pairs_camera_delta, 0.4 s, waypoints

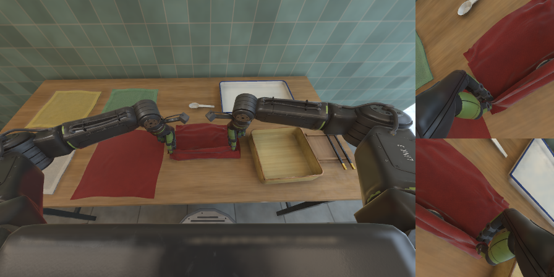R 103 28 629, 6 86 50, -1 -50 87, 0, tips 16 32 123, 23 45 124, 7 45 124, -10 43 56, -22 42 51. L -149 46 626, 5 87 49, 1 49 -87, 0, tips 14 -40 125, 24 -50 126, 5 -51 125, -10 -43 56, -22 -42 51. Base. Head 0 57. Camera 584, 0 -54 -84

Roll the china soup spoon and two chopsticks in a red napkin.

R: position x=+1 y=-1 z=+3 rotation rx=-0.1 ry=+0.0 rz=+0.0 thumb thumb_x=+1 thumb_y=+13 thumb_z=-4 index index_x=-3 index_y=-6 index_z=-3 middle middle_x=-1 middle_y=-5 middle_z=-3 ring ring_x=+0 ring_y=+0 ring_z=+0 little little_x=+0 little_y=+0 little_z=+0 | L: position x=+0 y=+0 z=+3 grip=+1 thumb thumb_x=+3 thumb_y=-21 thumb_z=-8 index index_x=-3 index_y=+10 index_z=-4 middle middle_x=+0 middle_y=+8 middle_z=-4 ring ring_x=+0 ring_y=+0 ring_z=+0 little little_x=+1 little_y=+1 little_z=+0 | base forward=+0 left=+0 turn_left=+0.0
